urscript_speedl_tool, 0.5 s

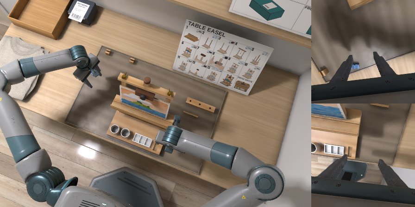R 65 1301 181, 0 100 1, 93 1 -36, 101. L -310 1378 528, 6 100 -4, -57 0 -82, 66. Camera 1455, 0 96 28, 100 0 0

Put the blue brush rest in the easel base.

speedl(in_tool([0.239, 0.085, -0.024, 0.00, 0.00, 0.00]), a=5) # right
rq_move(53) # right
speedl(in_tool([-0.060, -0.057, 0.005, -0.01, -0.06, 0.10]), a=5) # left
rq_move(123) # left
